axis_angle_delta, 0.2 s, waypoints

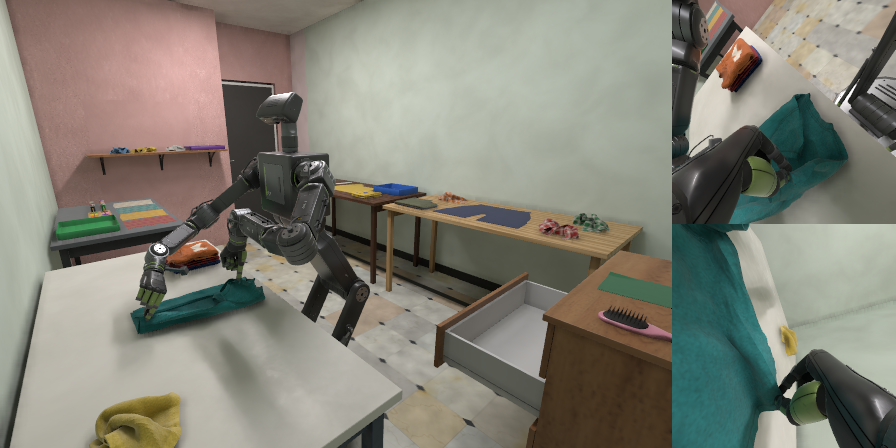R 590 71 837, 52 32 -79, -18 95 27, 0, tips 15 40 123, 16 56 124, 6 45 63, -10 44 55, -22 42 51. L 298 88 890, 12 27 -96, -2 96 27, 0, tips 10 -45 123, 17 -52 126, 6 -45 63, -10 -43 56, -22 -42 51. Base. Camera 642 1142 1370, -57 -78 -27, -81 59 -2

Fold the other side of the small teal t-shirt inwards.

right position: 0.1 -1.2 -0.2; rotation: 0.72 -0.36 0.59 2.6; thumb: 0.2 1.4 -0.5; index: 0.3 -1.5 -0.6; middle: 0.0 0.0 0.0; ring: 0.0 -0.1 0.0; little: 0.1 0.0 0.0
left position: -0.1 -2.9 -0.4; rotation: 0.93 -0.09 0.37 4.1; thumb: 1.1 -3.5 -2.1; index: 0.8 3.7 -2.4; middle: 0.0 0.0 0.0; ring: 0.0 0.0 0.0; little: 0.1 0.1 0.1
base: 0.0 0.0 0.0
